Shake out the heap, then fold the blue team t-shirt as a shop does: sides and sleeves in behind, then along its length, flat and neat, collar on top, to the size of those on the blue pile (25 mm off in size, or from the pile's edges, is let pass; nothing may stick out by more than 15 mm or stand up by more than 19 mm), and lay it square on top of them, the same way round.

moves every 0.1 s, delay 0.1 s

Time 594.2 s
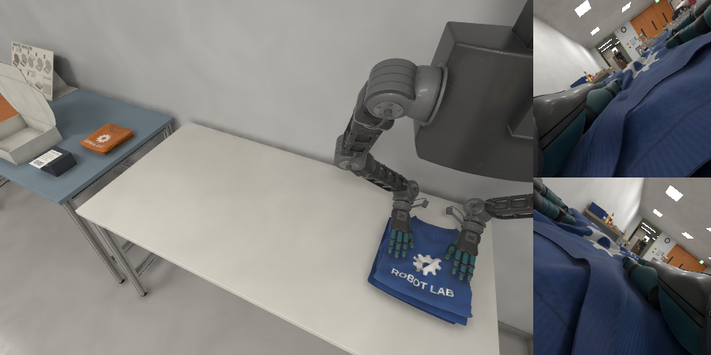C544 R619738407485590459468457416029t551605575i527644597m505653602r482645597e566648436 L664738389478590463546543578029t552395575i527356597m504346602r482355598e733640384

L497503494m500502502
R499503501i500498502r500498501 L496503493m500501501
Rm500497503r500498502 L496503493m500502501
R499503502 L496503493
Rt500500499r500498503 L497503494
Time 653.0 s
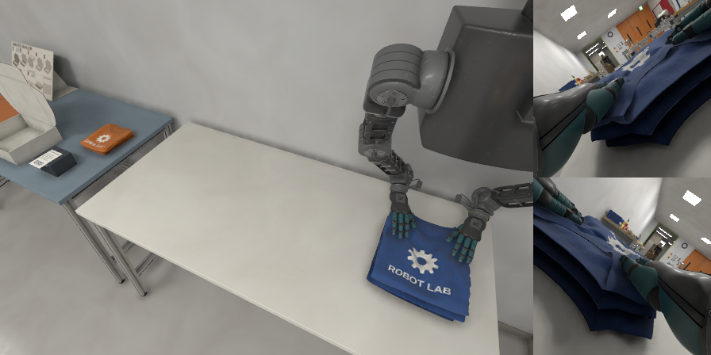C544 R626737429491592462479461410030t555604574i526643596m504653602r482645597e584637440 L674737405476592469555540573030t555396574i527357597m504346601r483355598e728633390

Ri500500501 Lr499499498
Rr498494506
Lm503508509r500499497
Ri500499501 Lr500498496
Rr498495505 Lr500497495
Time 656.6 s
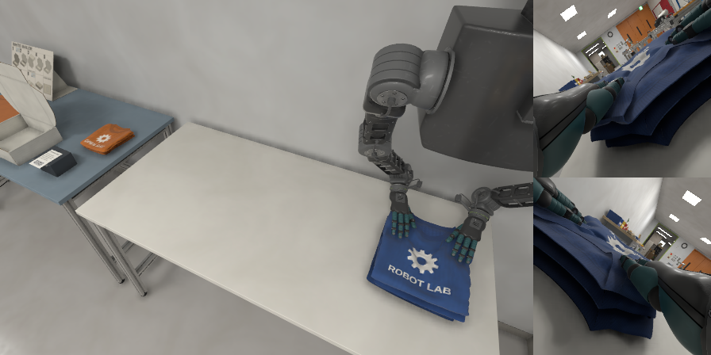C544 R626737430491592462479461410030t555604574i527643597m504653602r482645597e584637440 L674737405476592469555540573030t555396574i527356597m504347601r482355597e728633390

R497501502 L499501503
R497496502e497494500 L499496503i500501501e502493498
R497489502m499496505e500486499 L499489503e501485498
R498480502e497480500 L500481502e502478498
R500474501m500499501r499499501e491478503 L500475501m502504503e506475498
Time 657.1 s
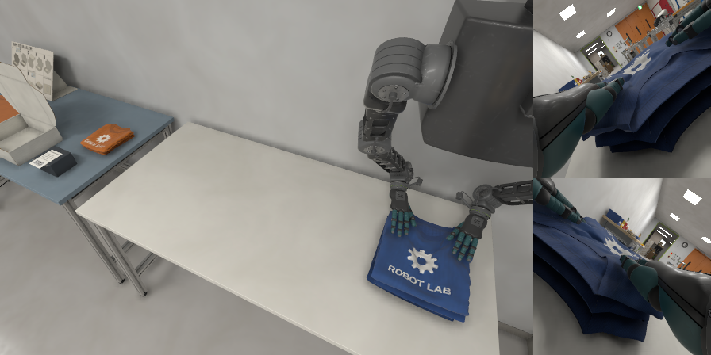C544 R625732430491593463478462410028t555604574i527643597m503650606r481640602e582632440 L674732406477592470556538573026t555396574i527357598m506354609r482355597e729628389

R500474500m501503497r501503497e492478503 L500474500i500500499m501500500e506475498
R500478499m501504496r502504496e498479501 L500478500m499494494e502478499
R500479499e500479500 L500479500i500499499m498492493e500479500
R500479499r501502498e500479500 L500479500m498494494e500479500
R500480500e501479499 L500480501e500479500
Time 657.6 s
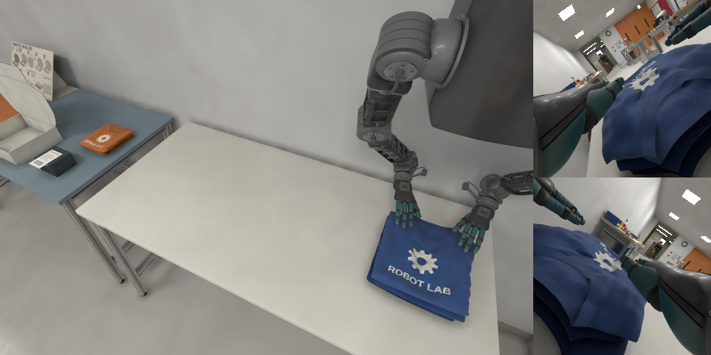C544 R625720430491593464478463410029t555604574i527643597m504653603r482644598e580621441 L674719406477593470557537574029t555396574i527356597m505347603r482355597e730615389

R500480500e502479499 L500480500m499499499e499480500
R500481500e505479498 L500482500e498480501
R500486500e511479496 L500487500e494483502
Re509488497 L500494500m500499498
hold
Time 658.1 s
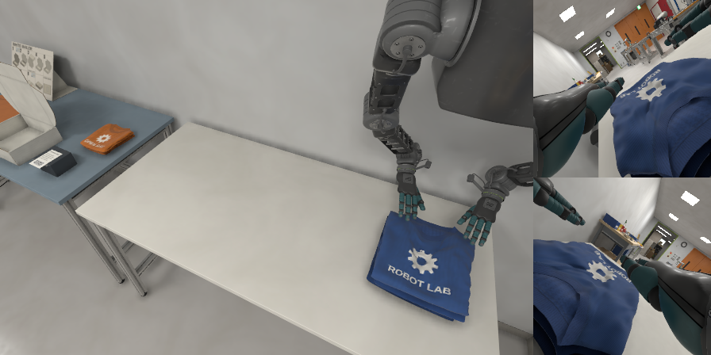C544 R625712430491593464478463410029t555604574i527643597m504653602r482645597e583611439 L674711406477593470557537574030t555396574i527356597m505346602r482355597e728606390

hold
Lm500499498
Lm500498497
R500499499 L500499500
R498497495503501499500 L501497499501501499500m500497497
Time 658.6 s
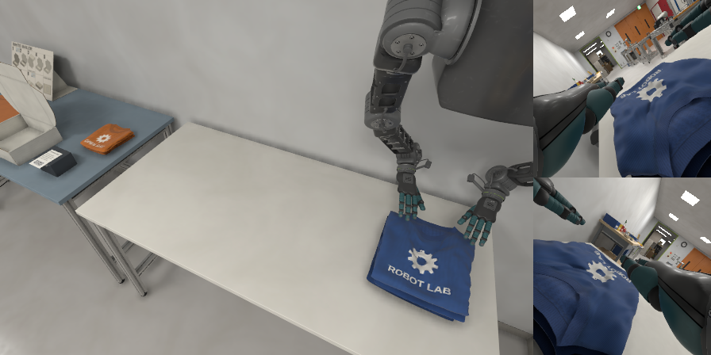C544 R625712430491593464478463410029t555604574i527643597m504653602r482645597e583611440 L674711406477593470557537574029t555396574i527356597m505349605r482355597e729607389

R496494490506501498500 L502494498502501498500
R494491485507501497500 L502492496503501497500m500497496
R494489483508501497500 L502491496503501497500
R493489481509501496500 L504490495504502497500m500500499
R493488480510501496500 L504489495504502496500m500501501
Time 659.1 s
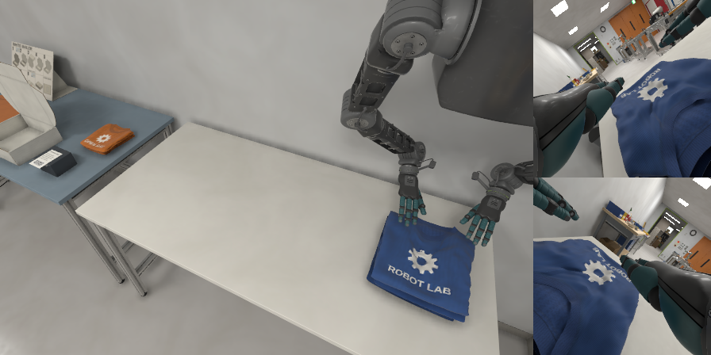C544 R623708423495597477474477406029t555604574i527643597m504653602r482645597e562612441 L676707405481595476560530574030t555396574i527356597m505346601r482355597e736603385

R492487478510501496500 L504488494504502496500
R492486477511501495500 L503487494504502496500
R491486475512502495500 L503487493504502496500
R491485474512502495500 L504486493505502495500
R491485474513502495500e474496492 L505485494505502495500
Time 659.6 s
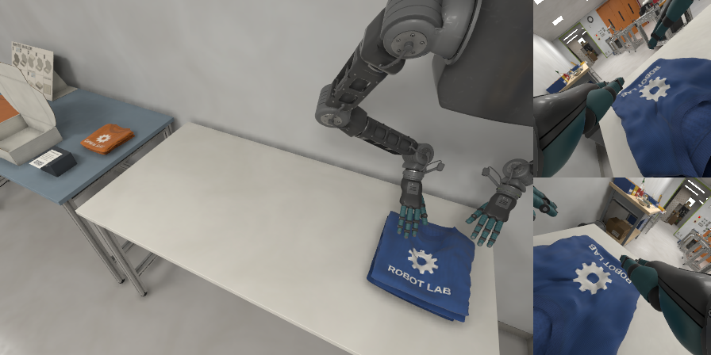C544 R619700412503600499471500404029t555604574i527643597m504653602r482645597e546609440 L678701402489598485565519574030t555396574i527356597m505347602r482355597e745596380

R490485472514502495500 L505485493505502495500
R490484471514502494500i500500499 L504485493506502495500
R490484472514502494500 L505485493506502495500
R489484471514502495500 L505484493505502494500
R489484471515502495500 L505484493505503494500
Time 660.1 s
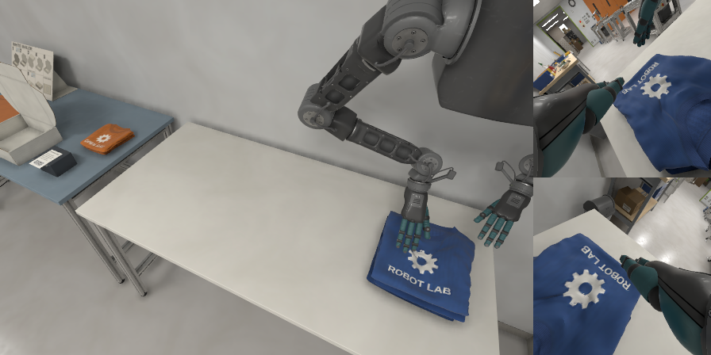C544 R614692397513596525468528409029t555604574i527643597m504653602r482645597e535607435 L681693399498600495569505573030t555396574i527356597m505347602r482355597e753588373

R490484471515502494500e486503481 L504484493506503495500
R490485471514501494500i500500501 L505485493506502495500
R489485472514501495500 L505485493505502495500
R490485474515502495500 L505485494505502494500
R491486474514502495500 L504486494505502495500
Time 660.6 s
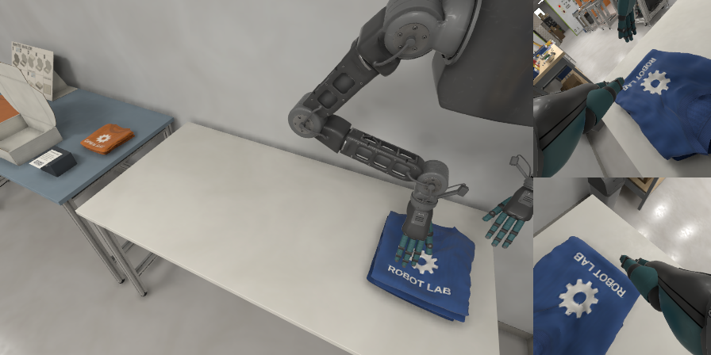C544 R609683383523584549469554421029t555604574i527643597m504653602r482645597e529609425 L684684396508599506571490569030t555396574i527356597m505347602r482355597e758580367

R491487474513502495500 L503487493505502495500
R492488476513502495500 L504488494505502495500
R492488477513501495500i500500499 L504488494505502495500
R492489479512501496500e499504478 L504488495504502496500
R493489480510501496500e499504480 L503489495504502496500
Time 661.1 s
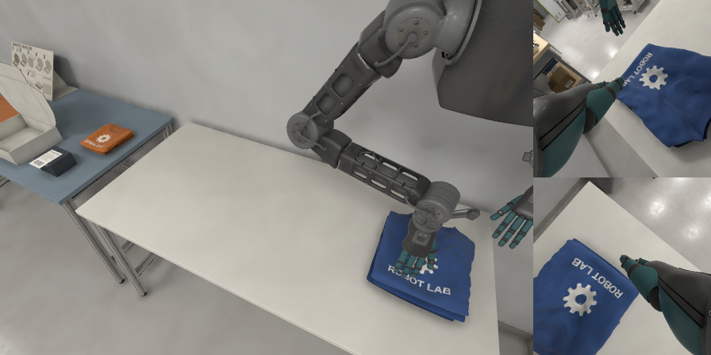C544 R605676371531568566472573437029t555604574i527643597m504653602r482645597e529612415 L686678393517598514573478565030t555396574i527356597m505347602r482355597e761574361

R493490482509501496500 L503490496504501496500
R494491484509501497500 L503491496503501497500
R495492485508501497500 L503492497503501497500
R496494487507501497500i500500501 L502493497503501498500
R497497493 L501496498502501499500
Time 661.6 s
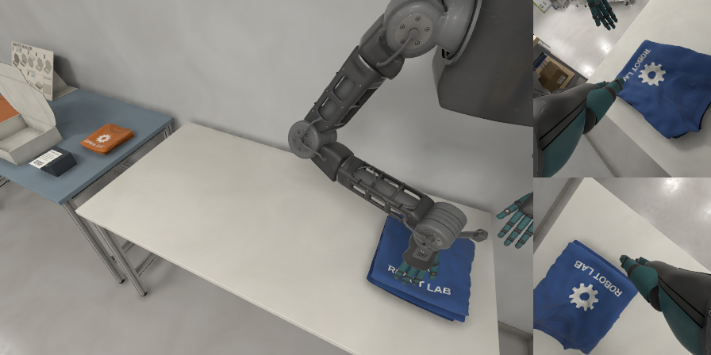C544 R603671363536557574476582449029t555604574i527643596m504653602r482645597e530614408 L688673391523595519572470562030t555396574i527356597m505347602r482355597e762571358

R499499498
L500500501
hold
Ri500500499
R501502504498500502500 L498502500499499501500
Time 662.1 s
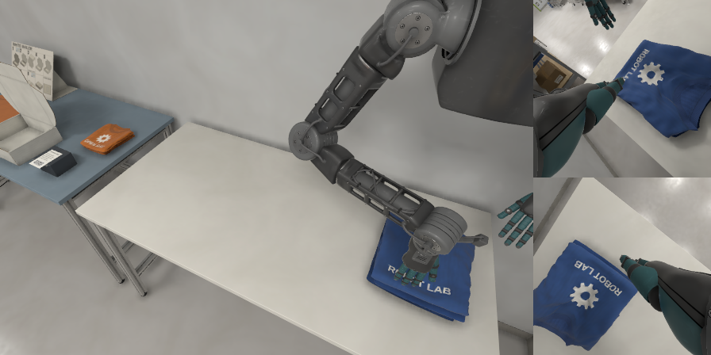C544 R602670362537555575476584451029t555604574i527643597m504653602r482645597e530614406 L688673391523595520573469561030t555396574i527356597m505347602r482355597e763570357

R502504508495500503500 L496505500497498502500
R503506511493500503500 L495506501496498502500
R503506512491500504500 L494506501496498503500
R503507513490500504500 L493507501496498504500
R504508515490499504500i500500501 L493508502496497504500
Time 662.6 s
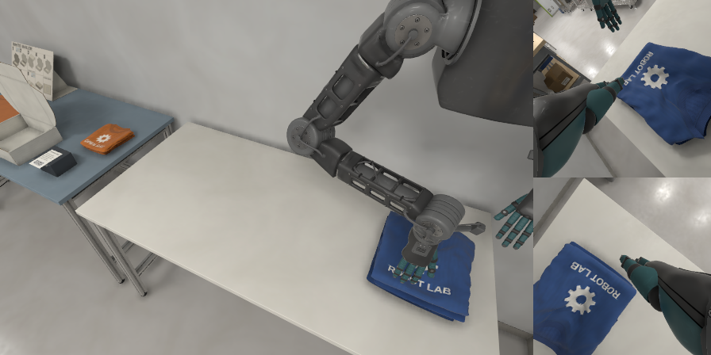C544 R603674367533567567471575440029t555604574i527643596m504653602r482645597e528612412 L685676391518597515572477566030t555396574i527356597m505347602r482355597e761574361

R504509516490499505500 L492509501495497504500
R504509516488500506500 L492510501495497504500
R505509518487500506500 L491510501495497504500
R505510520487500506500 L490510502494497505500
R505510520487500506500 L490510502494496505500
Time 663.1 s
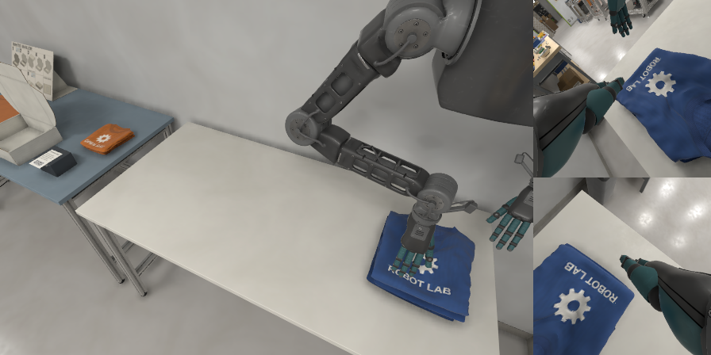C544 R605679376524582551466557425029t555604574i527643597m504653602r482645597e528610421 L680681391510599506569489571030t555396574i527356597m505347602r482355597e758580366

R505511520486500506500 L490511502494496505500
R505512520486499506500 L490512501494496505500
R505512521486499507500 L490512502494497506500
R505512521485500507500e507497514 L490512502493497506500
R506512522485500507500 L489512502493496505500
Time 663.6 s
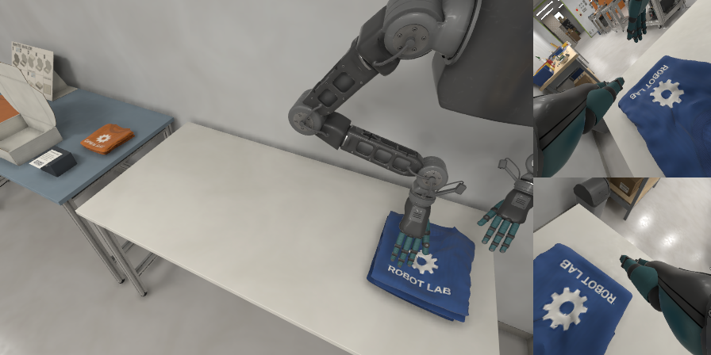C544 R607686386514595528462531413029t555604574i527643597m504653602r482645597e530607431 L674687392500600495565504576030t555396574i527356597m505347602r482355597e754587373

R505513522485500507500 L489512502494496505500
R506513522485499507500 L489512502494496505500
R506512521485499506500 L490512501494496505500
R505512520486500506500 L489512501494496506500
R505512519487500506500 L490511501494497505500
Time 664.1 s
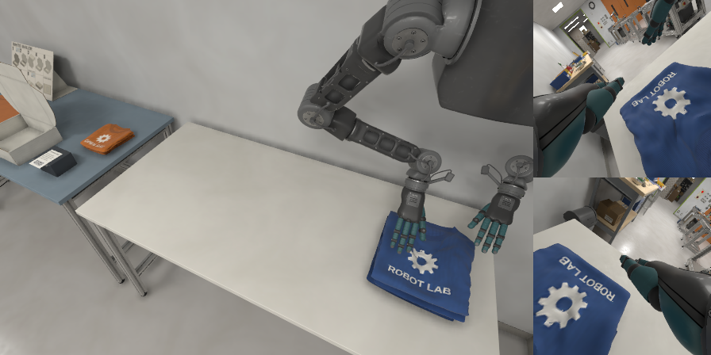C544 R609692396503600504461505408029t555604574i527643597m504653602r482645597e536607436 L668693392492598484558517579030t555396574i527356597m505347602r482355597e748593379

R506512519487499506500 L491511502494497505500
R505511518487499506500 L491511502494497504500
R505511518488500506500 L492510502495497504500
R504510517489500505500 L492509501496497504500
R505510515490500505500 L493509501496497504500
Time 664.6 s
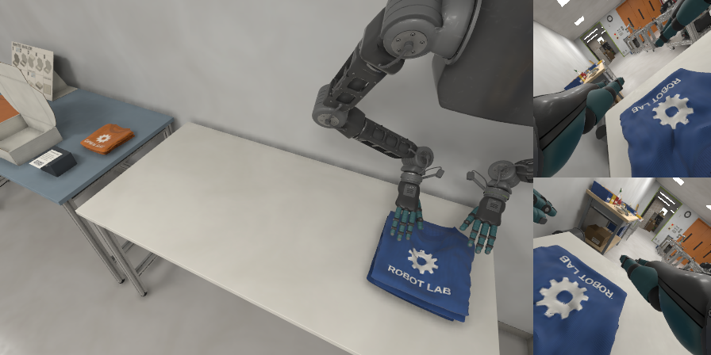C544 R612699406492597478463477410029t555604574i527643597m504653602r482645597e549610440 L663699393484595473551532580030t555396574i527356597m505347602r482355597e738601385

R503509514491500505500 L492508501496497504500
R504508513492500504500 L493507501496498503500
R503508512493499503500 L494507501496498502500
R502507509493499503500 L495506501497498502500
R501504505 L497503501
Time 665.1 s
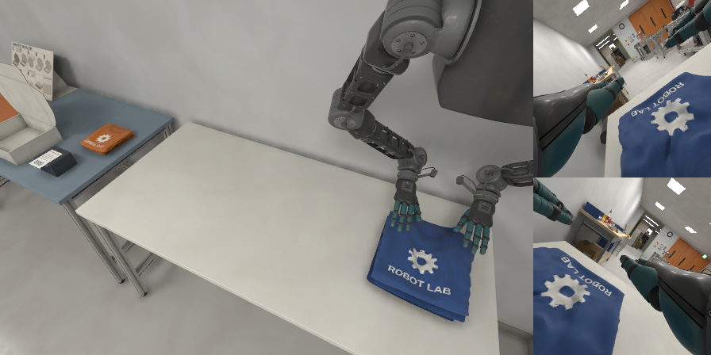C544 R613703412486592463466460415029t555604574i527643597m504653602r482645597e560612440 L659703393480592465546540579030t555396574i527356597m505347602r482355597e731606388

R501501502
hold
hold
R500502500e500503497 L500502500
R500507499e500509497 L500507500e500509498
R500515499e500516499 L500515500e500517497
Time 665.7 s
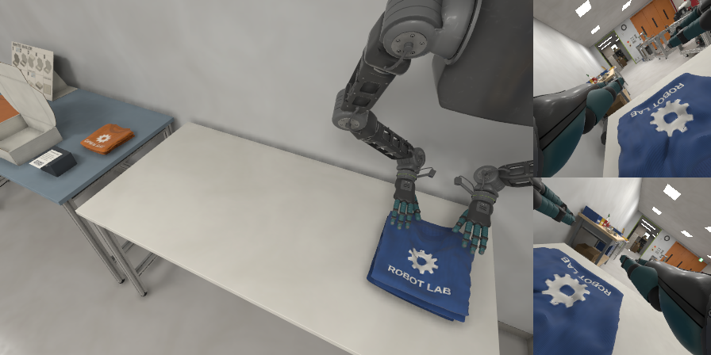C544 R613704412485591462466459415029t555604574i527643597m504653602r482645597e561613440 L659703393480591465545540579030t555396574i527356597m505347602r482355597e730607388

R500522500e502521500 L500522500e499522499
R500527501e505523499 L500527500e496524501
R500525500e503522499 L500524499e498523501
R500522500e501522499 L500522499e499522500
R500520500e500521500 L500520500e501520500
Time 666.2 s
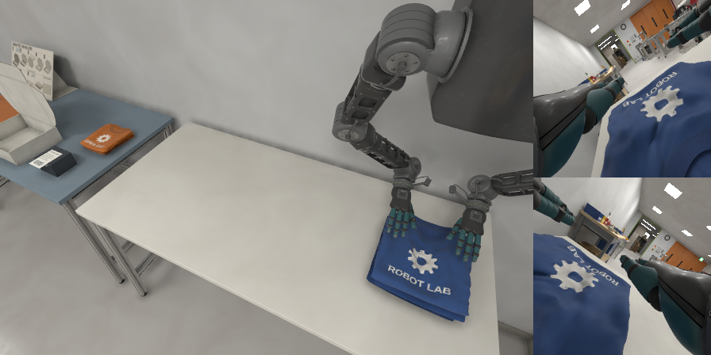C544 R613715412485591462466459415029t555604574i527643597m504653602r482645597e562623439 L659714393480591465545541579030t555396574i527356597m505347602r482355597e729617388

R500520500e500521500 L500521500e500521500
R500520500e500520501 L500520500e501520500
R500520500e500520500 L500520500e501520500
R500518501e499520501 L500518500e501520500
R500513500e495519502 L500514500e505518499
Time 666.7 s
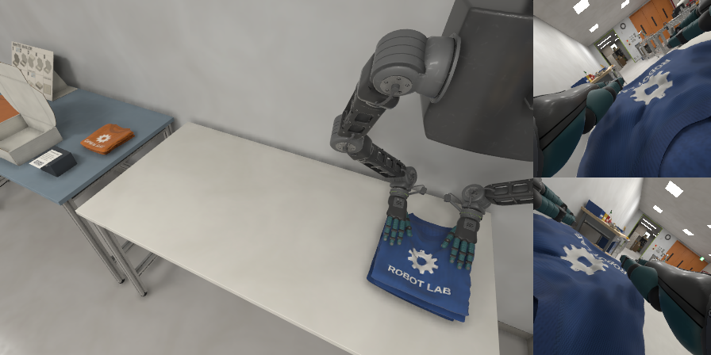C544 R613727412485591462466460415029t555604574i527643597m504653602r482645597e562636439 L659726393480591465546540579030t555396574i527356597m505347602r482355597e729630388

R500506500e496511502 Le505510499
hold
hold
hold
hold
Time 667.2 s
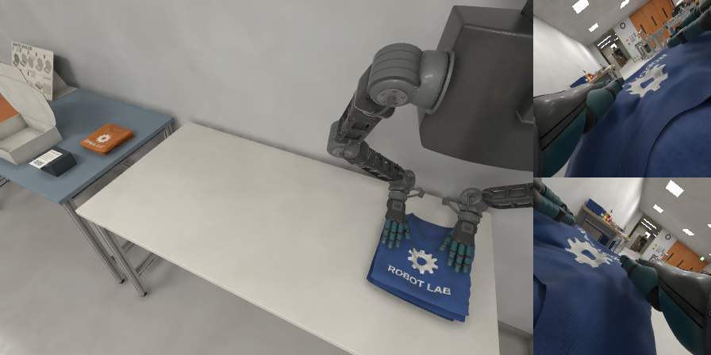C544 R613729412485591462466460415029t555604574i527643597m504653602r482645597e561638440 L659729393480591465546540579030t555396574i527356597m505347602r482355597e730632388

R500503500 L500503500
R500505500 L500505500
R500506500 L500506500
R500507500 L500506500
R500508500 L501507500
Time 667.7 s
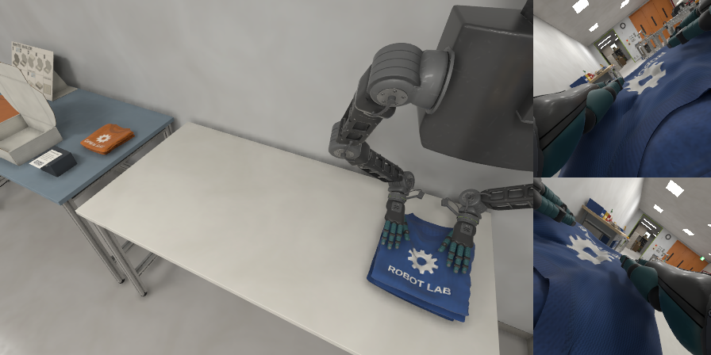C544 R613731412485591462466460415029t555604574i527643597m504653602r482645597e562639439 L659731393480591465546540579030t555396574i527356597m505347602r482355597e729633388

R500508500 L501508499
R500508500 L501509499
R500509500 L500509499
R500509500 L501510500
R500509500 L502509499
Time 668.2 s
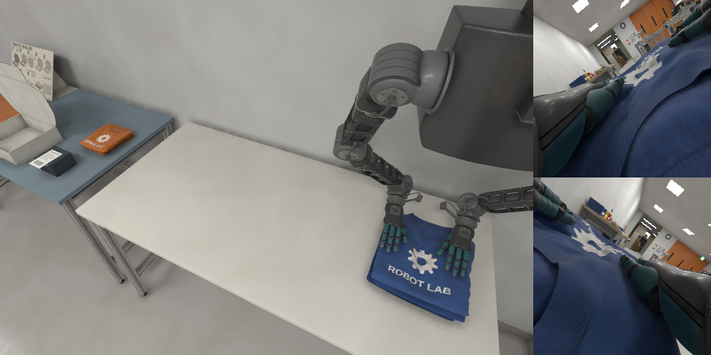C544 R613735412485591462466459415029t555604574i527643597m504653602r482645597e565640438 L659735392480591465545541579030t555396574i527356597m505347602r482355597e726635388

R500508500 L502508499
R500507500 L502507498
R500506500 L502506498i500501501r500501501
R500505499i500499501 L502506498r500501502
R500505499 L502505498i500502502m499503503r500502503
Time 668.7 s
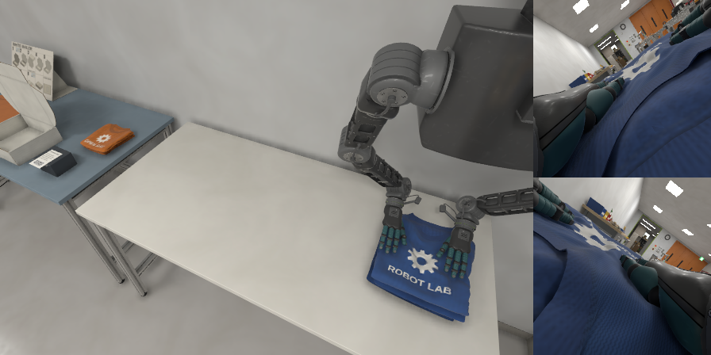C544 R613738412485591461466458416031t555604574i527645595m504655600r482645597e569640437 L660738392479591464546542579032t555396574i527355595m505344599r483353595e723636388

Rt501500500m501497503r500499501 L503505498i499503503
Ri500497503m501496504 Lm499504504r499503504
R500504500i500497504 L503504498i499504504m498504505r499504504
Ri500497504m501496505 Li499504505m498505506
R500504500502500500500t500499501i500496505 L503504498i498504505
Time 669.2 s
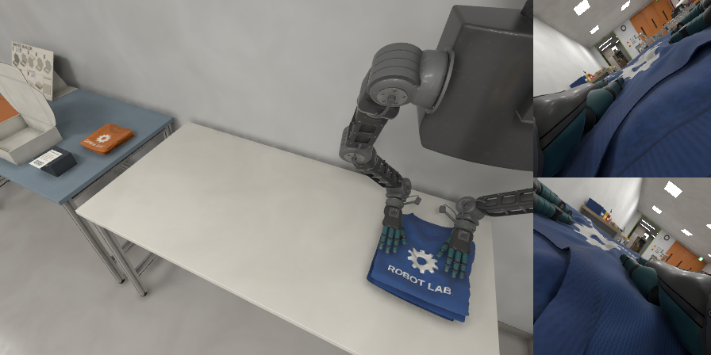C544 R613739412485591461466458416031t556604573i527645595m504655599r482645597e570640436 L660739392479591463546543578031t555396574i528355595m505345600r483354596e723636388

Rm501495506r500499502 Li498505505m498505506r499504504
Rt500499502m501495506 Li498505506r499504505
Ri500495505m501494507r500498502 Lm498506507r498504505
Li498505506
Ri500495505 Lm498506507r498505505
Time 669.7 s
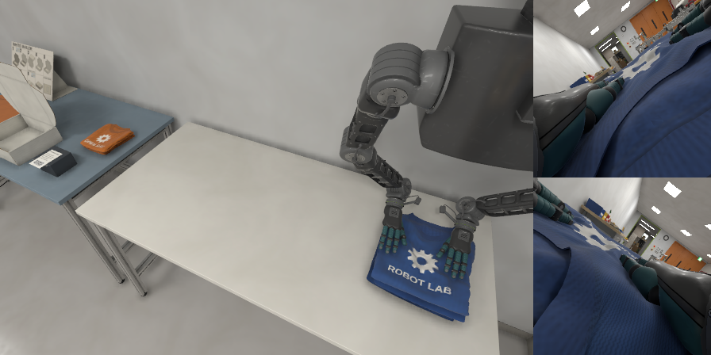C544 R613738412485590460466457416030t556604574i527644596m504655601r482645598e570640436 L660738392479590463546543578031t555396574i527356596m505346601r483354597e723637388

Rt501499501m501494507r500499500
Li498505506m498506507
Ri500495506
Rt500500501m501493507 Lm498507507
hold
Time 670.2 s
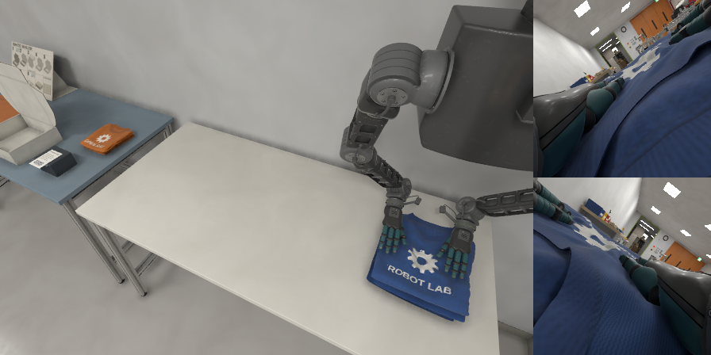C544 R613738412485590460466457416031t556604574i527644596m504654601r482644597e571641436 L660738392479590462546543578030t555396574i527356597m505346601r482355597e723637388

Rt500499501 Li498505505
Rt499500501r501500501
Ri499495506 Li497505505
Rm501493507
hold
Rt501499500 Lr500503504
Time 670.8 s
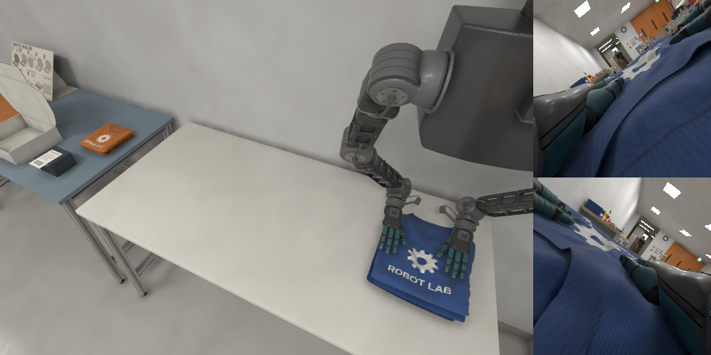C544 R613738412485590460466457416030t556604575i527644597m504654601r483645598e571641436 L660738391479590462546543578030t555396574i527357597m504346602r482355598e723637388

R500504500m501493508
R500501500t500500501e496497499 L504501499e502496499
R500494500e497490499 L503494499e502488499
R500485500i500495505e497482500 L503485499m498506506e503481498
R500477500i500497503e494478502 L502477500i499503503e505476498
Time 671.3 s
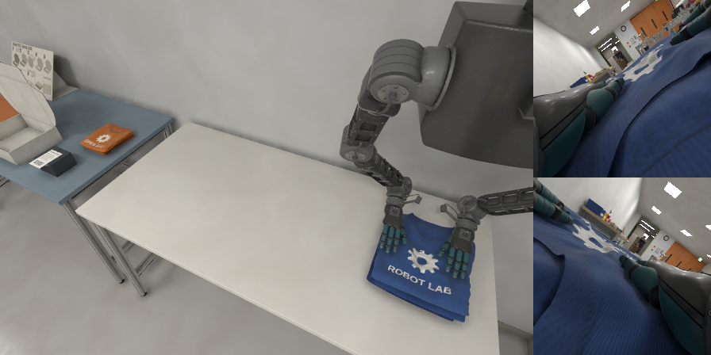C544 R613735412485591461466458416026t556603575i526640601m505649607r483644598e570637436 L660735391480591463546542578026t555396574i525360601m503351607r482358601e724632388

R500474500t500501499i500501499m501499501r499501499e493477502 L501475500i501500500m499501501r500499499e505475499
R500476500i500504495m500504495e496478501 L500476500i502497496m501496496r500497497e503476500
R500479500i500504495m499506494e500478500 L500479500i502496496m502494494r500497497e500478500
R501479500m499505495e501478500 L500479500i501497497e499479500
R500479500t501500500e501479500 L499480500500500501500r500498497e499479500
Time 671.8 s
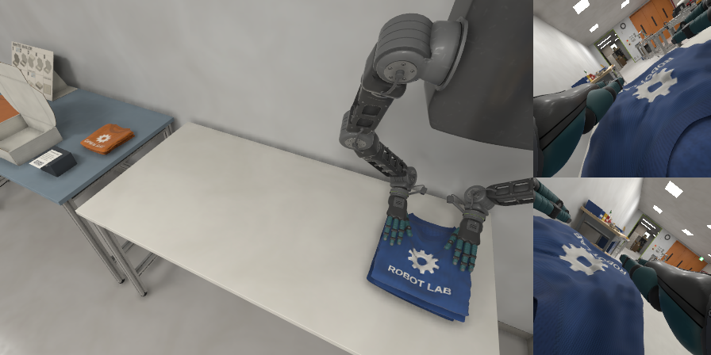C544 R613722412485591462466459415029t556604574i527643597m505653603r482645597e568625437 L661722391480591465546540579029t555396574i527357597m504347603r482355598e725620388

R500480500t500499500e501479499 L500480500e499480500
R500481500t501499500m500500499e502479499 L500481500e499480500
R500484500t495502500e505480498 L500484500r500499498e496481501
R500491500t497501500e507486497 L500491500r500499498e494487501
Rt498501500 Lr500498497
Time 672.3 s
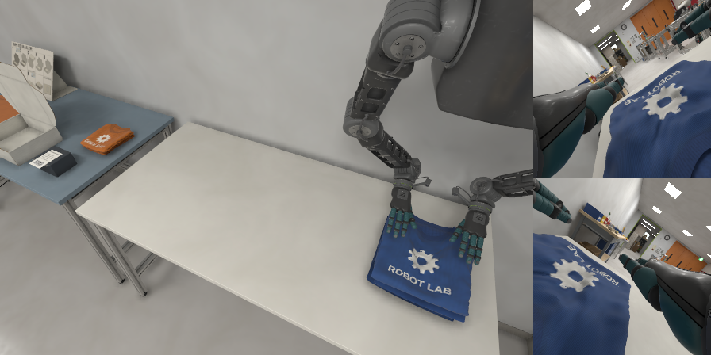C544 R613713412485591462466459415029t554605574i527643597m505653602r482645597e570614436 L661713391479591465545541579029t555396574i527357597m504347602r482357600e724610388

Rt501499500 Lr500498497
hold
hold
R500499500 L500499500
R500494501501498499500 L502494499501502500500
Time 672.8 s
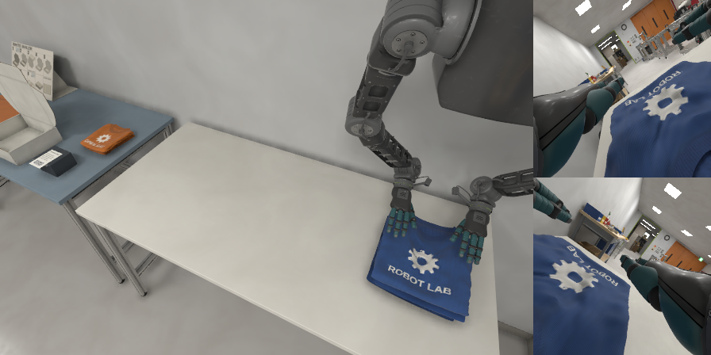C544 R613713412485591462466459415029t555604574i527643597m505653602r482645597e570614436 L661713391479591465545541579029t555396574i527357597m504347602r483358601e723610388

R499488503501497498500 L504488499503503500500
R498484504502495497500 L506483499504505500500
R499481504502494496500 L507481499504506500500
R498479504502494496500 L508479498504506500500
R498477504502494496500 L508477499504506501500
